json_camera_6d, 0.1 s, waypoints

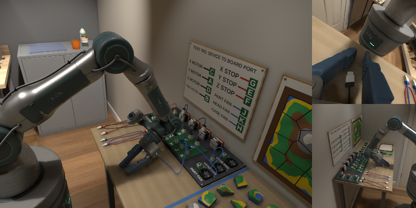R -126 240 802, -73 66 -20, -63 -53 56, 21. Base. Camera 628, 5 -87 -49
{"arm": {"position": [-0.126, 0.240, 0.802], "rotation": [-0.261, -0.531, -0.806, -0.635, -0.535, 0.558], "gripper": 0.021}, "base": [0.000, 0.000, 0.000]}

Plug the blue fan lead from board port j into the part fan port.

{"arm": {"position": [-0.126, 0.239, 0.802], "rotation": [-0.270, -0.532, -0.803, -0.628, -0.535, 0.566], "gripper": 0.021}, "base": [0.000, 0.001, 0.000]}
